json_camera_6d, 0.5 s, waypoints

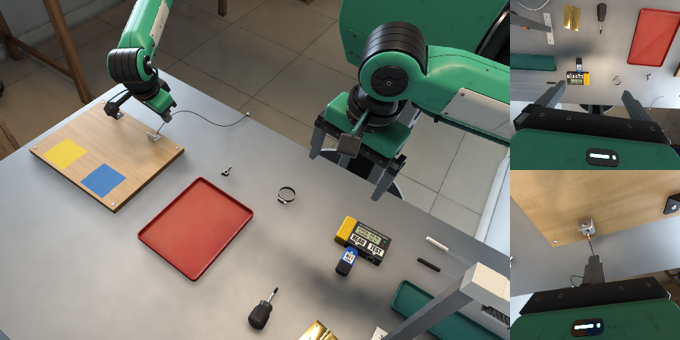R -232 -139 972, 15 39 91, -77 -53 35, 0. L 147 1 600, -7 62 78, -75 -55 37, 110. Base. Camera 750, 7 -62 -78
{"right": {"position": [-0.232, -0.139, 0.972], "rotation": [-0.619, 0.754, -0.219, -0.771, -0.530, 0.352], "gripper": 0.000}, "left": {"position": [0.147, 0.001, 0.600], "rotation": [-0.659, 0.560, -0.502, -0.749, -0.552, 0.367], "gripper": 0.110}, "base": [0.000, 0.000, 0.000]}

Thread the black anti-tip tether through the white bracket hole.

{"right": {"position": [-0.236, -0.134, 0.971], "rotation": [-0.627, 0.746, -0.225, -0.765, -0.535, 0.359], "gripper": 0.000}, "left": {"position": [0.147, 0.001, 0.600], "rotation": [-0.659, 0.559, -0.503, -0.749, -0.552, 0.367], "gripper": 0.110}, "base": [0.000, 0.000, 0.000]}
